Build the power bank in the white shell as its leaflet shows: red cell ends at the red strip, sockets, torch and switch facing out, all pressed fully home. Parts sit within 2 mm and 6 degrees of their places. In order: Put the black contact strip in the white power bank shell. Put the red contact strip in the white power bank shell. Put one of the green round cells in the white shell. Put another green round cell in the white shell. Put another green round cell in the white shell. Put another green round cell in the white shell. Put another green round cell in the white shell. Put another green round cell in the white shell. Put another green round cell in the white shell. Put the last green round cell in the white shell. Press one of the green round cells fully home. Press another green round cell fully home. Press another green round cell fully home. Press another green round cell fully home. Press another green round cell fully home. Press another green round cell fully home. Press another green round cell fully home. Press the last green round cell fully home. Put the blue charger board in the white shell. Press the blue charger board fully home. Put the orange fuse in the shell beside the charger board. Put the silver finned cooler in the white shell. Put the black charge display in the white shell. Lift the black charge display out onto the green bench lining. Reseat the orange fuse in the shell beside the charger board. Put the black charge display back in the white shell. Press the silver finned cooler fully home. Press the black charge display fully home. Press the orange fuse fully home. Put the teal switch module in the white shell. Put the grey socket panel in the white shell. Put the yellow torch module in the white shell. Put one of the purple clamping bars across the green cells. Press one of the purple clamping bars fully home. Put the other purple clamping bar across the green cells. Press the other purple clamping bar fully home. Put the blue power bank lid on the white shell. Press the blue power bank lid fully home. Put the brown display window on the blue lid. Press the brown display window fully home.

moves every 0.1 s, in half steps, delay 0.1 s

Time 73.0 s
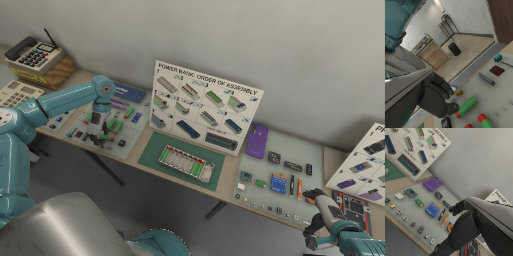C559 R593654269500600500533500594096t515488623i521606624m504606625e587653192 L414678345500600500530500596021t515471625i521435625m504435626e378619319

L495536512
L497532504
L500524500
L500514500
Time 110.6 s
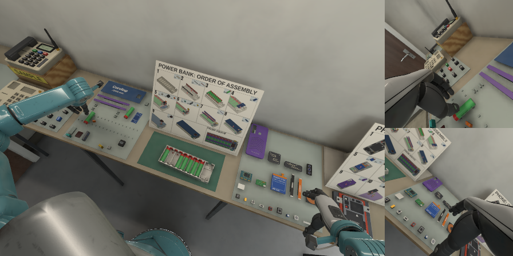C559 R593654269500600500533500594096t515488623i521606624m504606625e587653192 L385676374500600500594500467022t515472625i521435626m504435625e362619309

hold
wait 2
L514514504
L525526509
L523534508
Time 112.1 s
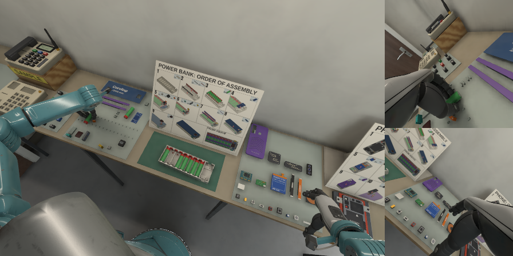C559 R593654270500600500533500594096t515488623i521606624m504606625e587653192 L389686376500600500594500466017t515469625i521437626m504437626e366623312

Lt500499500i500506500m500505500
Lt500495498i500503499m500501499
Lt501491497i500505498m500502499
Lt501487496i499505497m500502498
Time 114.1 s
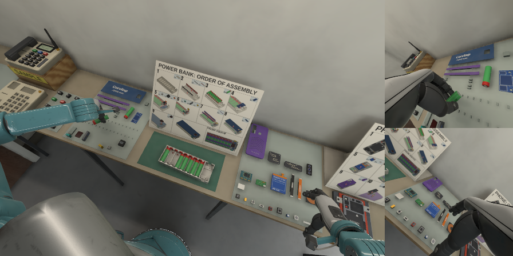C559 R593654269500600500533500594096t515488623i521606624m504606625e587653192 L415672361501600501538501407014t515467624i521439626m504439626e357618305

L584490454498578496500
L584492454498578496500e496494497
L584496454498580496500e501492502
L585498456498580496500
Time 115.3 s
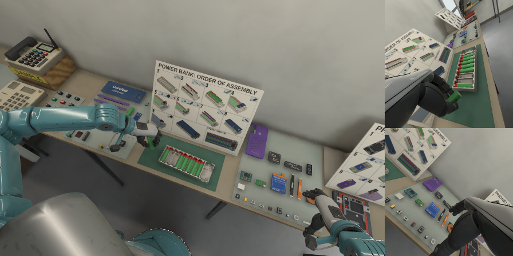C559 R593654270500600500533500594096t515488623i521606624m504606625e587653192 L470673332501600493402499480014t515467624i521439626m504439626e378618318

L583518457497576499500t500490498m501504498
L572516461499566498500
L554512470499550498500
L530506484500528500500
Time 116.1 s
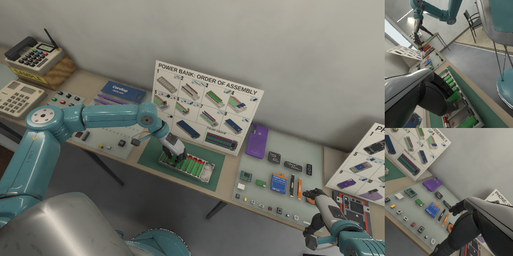C559 R593654270500600500533500594096t515488623i521606624m504606625e587653192 L488677322496600492408500539014t515468625i521439625m505439625e399625324

hold
hold
L500512500502502499500
L498522501e500504500
L499518503
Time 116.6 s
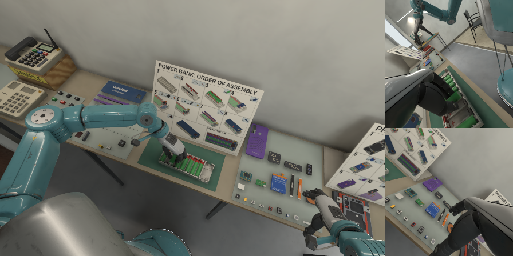C559 R593654269500600500533500594096t515488623i521606624m504606625e587653192 L488679322496600492408500539014t515468625i521439625m505439625e399625324

L501506506501500497500
L499504503499500489500t502489497
L496506502497500479500
L493506499497500474500
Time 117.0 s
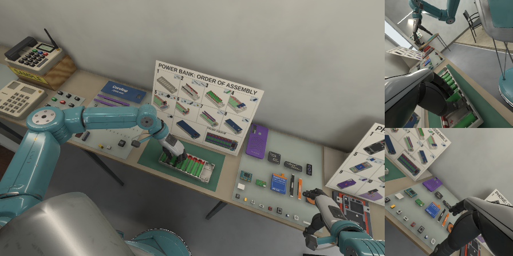C559 R594654269500600500533500594096t515488623i521606624m504606625e587653192 L488681322504600492408507539014t516468625i521439625m505439625e396628323

L494506501497498474500
L494508501497498474500
L496508500496498477500t500492498i500505499m500503499
L496506500499498485500t500497500i500502500m500501500
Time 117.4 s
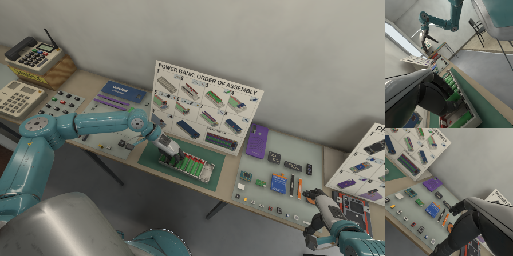C559 R594654270500600500533500594096t515488623i521606624m504606625e587653192 L488682323521597490410523538014t516468625i521439625m505439625e388635320

Lt500501500i500499500m500499500
L500500500t500501500m500499500
Lt500502500i500498500m500498500
Lt500502500i500497500m500497500
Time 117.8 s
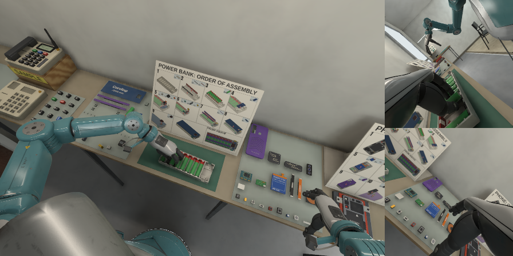C559 R593654270500600500533500594096t515488623i521606624m504606625e587653192 L487683323525596490411527537017t515470625i521438626m505437626e387636320

Lt500503500i500496500
Lm500499500
Li500497500
hold
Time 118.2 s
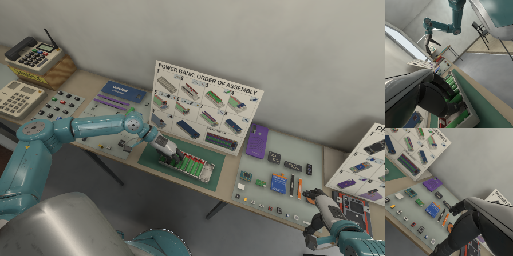C559 R593654270500600500533500594096t515488623i521606624m504606625e587653192 L487683323525596490411527537023t515472625i521434625m505435626e387636320

hold
hold
L498480501500498500500
L494460506500492500500i500498500
L480460518502470504500i500501500e464458497
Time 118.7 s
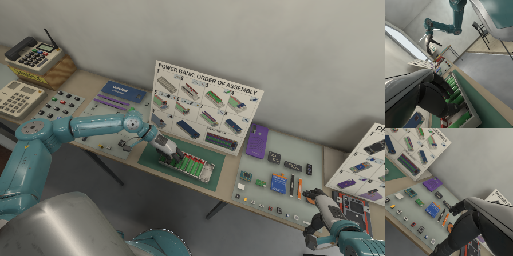C559 R594654270500600500533500594096t515488623i521606624m504606625e587653192 L487679323526596491410527535024t515473625i521433626m505435626e386634320

L464472531502448508500t500500499m500499500e447442490
L455476538501434511500e444440485
L451478543500426512500
L449480544497422511500
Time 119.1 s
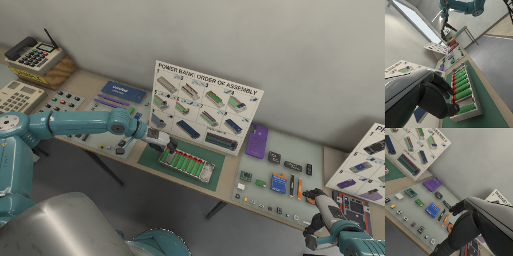C559 R593654269500600500533500594096t515488623i521606624m504606625e587653192 L478673331520598502402520492023t515472624i521434626m505434626e375623317

L449480548495420512500t500499500
L450484550495420512500
L451486552494420510500
L448490551491418509500
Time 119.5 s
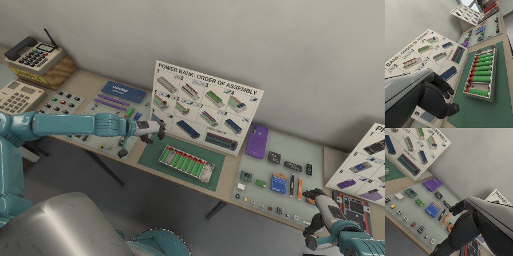C559 R593654269500600500533500594096t515488623i521606624m504606625e587653192 L466670342509599507422511439022t515472624i521434626m505434626e370620315

L448492551491418509500e514488508
L446496552489420508500e520486512
L446498552488420507500e526490513
L446504552487420505500e528496514
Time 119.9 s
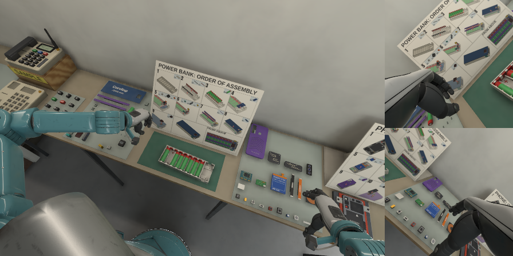C559 R593654270500600500533500594096t515488623i521606624m504606625e587653192 L453669354501600500477501403022t515471624i521434626m505434626e373618316

L446506552489420504500
L446510552488420502500
L444514551486418499500
L444516551487418498500
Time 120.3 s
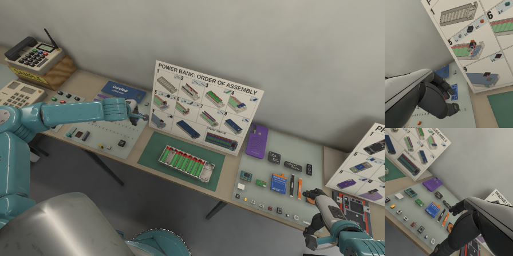C559 R594654270500600500533500594096t515488623i521606624m504606625e587653192 L443670364503600493528492404022t515471624i521434626m505434626e379619319

L444518551488420495500e526504511
L446518550490422494500e523502508
L445518549492422493500
L451518540492434493500
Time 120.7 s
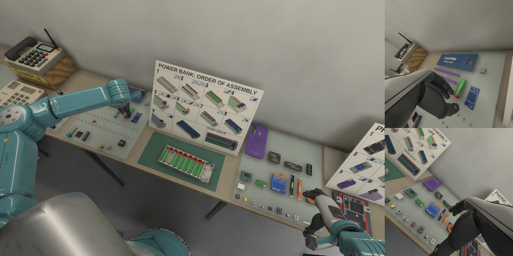C559 R593654269500600500533500594096t515488623i521606624m504606625e587653192 L431674374513599489576483437022t515471624i521434626m505434626e384620321

L462514530494448494500
L478508519498470496500
L492502507502488499500
hold
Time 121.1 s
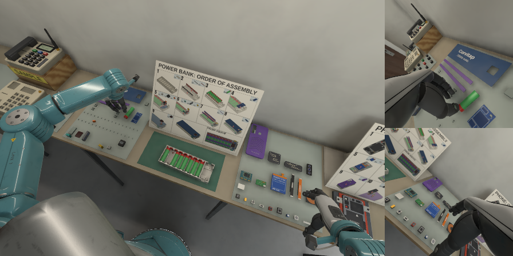C559 R593654270500600500533500594096t515488623i521606624m504606625e587653192 L426676379519598491589479459022t515471624i521434626m505434626e386622322

hold
hold
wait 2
L514512504
L526524506498502501500
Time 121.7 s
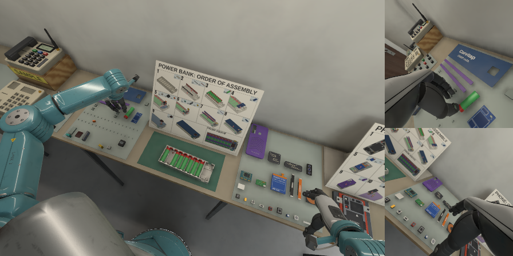C559 R593654269500600500533500594096t515488623i521606624m504606625e587653192 L427677379519598492589479459022t515471624i521434626m505434626e387622322

L525534504
L515536503
L505532502
L503524501
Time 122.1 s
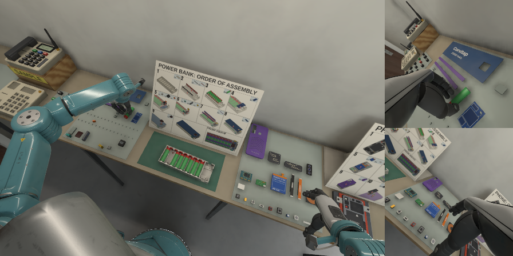C559 R593654269500600500533500594096t515488623i521606624m504606625e587653192 L430683379518598490589479458022t515471624i521434626m505434626e392626323

L500514500
hold
hold
Lt500497500i500503500m499503500
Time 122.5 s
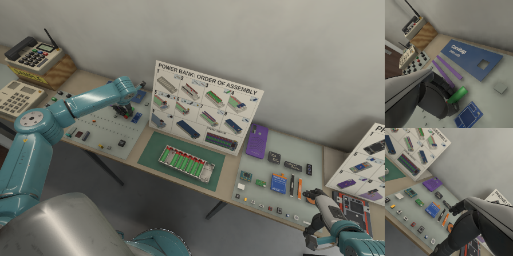C559 R593654269500600500533500594096t515488623i521606624m504606625e587653192 L430685380518598491589480458022t515471624i521435625m505434626e392627323

Lt500495500i500505500m499506500
hold
Lt499500500i500505500m500506500
Lt500498499i500501499m500501499
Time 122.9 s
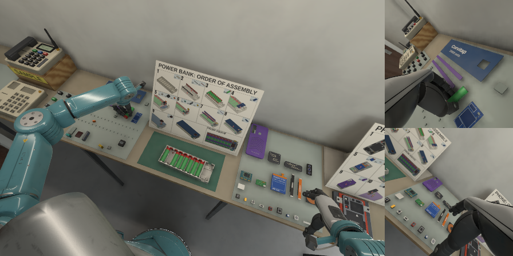C559 R593654269500600500533500594096t515488623i521606624m504606625e587653192 L430685380518598491589480458015t515469625i522439626m504439626e391627323

Lt500493498i499503499m501502499
Lt501488496i499504498m501502498
L502502499t501489497
Li500505499
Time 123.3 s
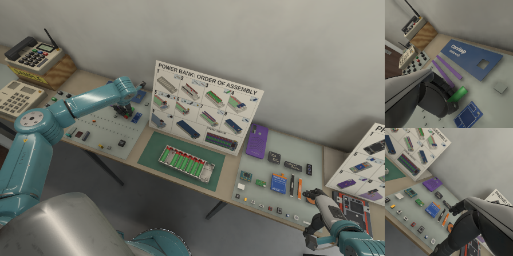C559 R593654269500600500533500594096t515488623i521606624m504606625e587653192 L431685380518598491589479458014t516467624i521439625m504439625e392627323

Lt500492498
hold
hold
L500482500
L502464499500504500500e494476501
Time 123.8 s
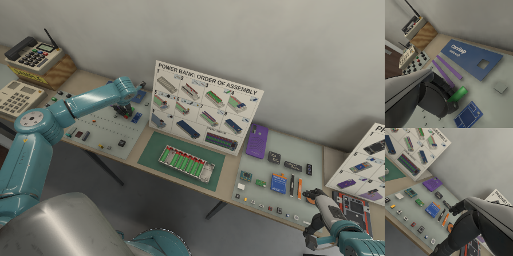C559 R593654270500600500533500594096t515488623i521606624m504606625e587653192 L431683380518598491588479458014t515468624i521439626m505439625e391626323

L507456492502514499500
L515460482503528501500
L526468472503548501500
L536476462504566503500
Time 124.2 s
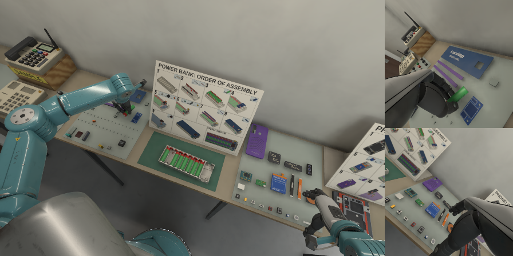C559 R593654270500600500533500594096t515488623i521606624m504606625e587653192 L434676376516598489578481440014t515468624i521439626m505439625e387622322

L540478457504574503500
L542480456503576501500
L542484456504576500500e468488488
L544486455506576499500e471488489
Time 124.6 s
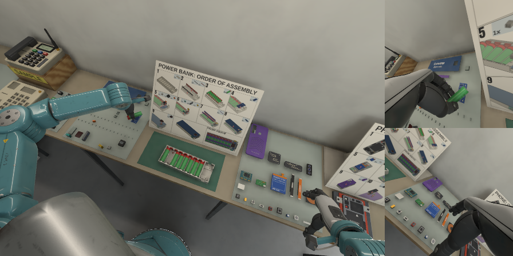C559 R593654270500600500533500594096t515488623i521606624m504606625e587653192 L442672366507599486534485407014t515468624i521439626m505439625e380620320

L544488455504574498500e476494490
L547490456504574498500e479498491
L548492458504576495500e481500490
L547496456504576495500
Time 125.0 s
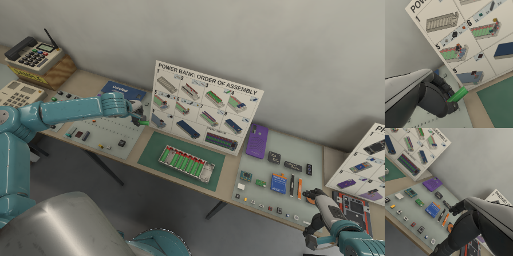C559 R594654270500600500533500594096t515488623i521606624m504606625e587653192 L452670357500599488479488403014t515468624i521439626m505439625e376619318

L547500456503574496500
L548502458502574495500
L549506460502576495500
L548508458502576495500
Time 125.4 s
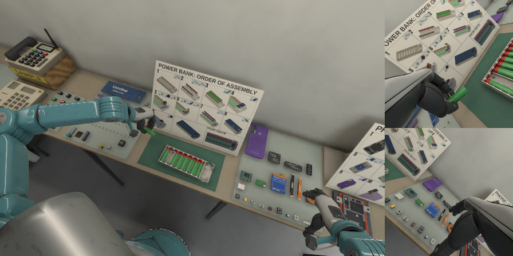C559 R593654270500600500533500594096t515488623i521606624m504606625e587653192 L462670348497600491430492429014t515468624i521439626m505439625e375621317

L549510457499576494500e519508510
L549512457499576494500t502491498i500506498e527510512
L549514460499574494500e535518513
L549516460499574494500e547522515
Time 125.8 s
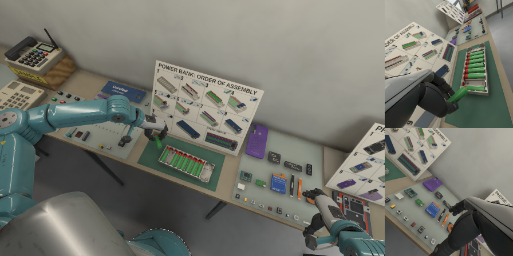C559 R593654270500600500533500594096t515488623i521606624m504606625e587653192 L474673338497600492401496484014t516468624i522440625m505439625e381623320

L548520458499576494500e557526517
L547520461497574495500e563528515
L541518466497564495500e561524512
L531512474498548496500
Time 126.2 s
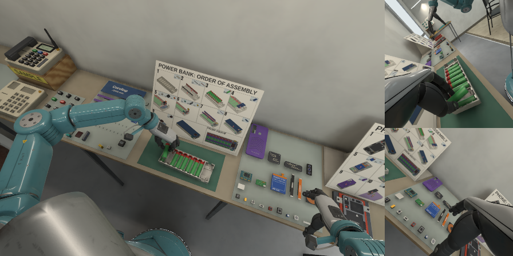C559 R594654270500600500533500594096t515488623i521606624m504606625e587653192 L483677331497600492404499529014t516468624i522439625m505439625e394629323

L516506484499526498500
hold
hold
hold
hold
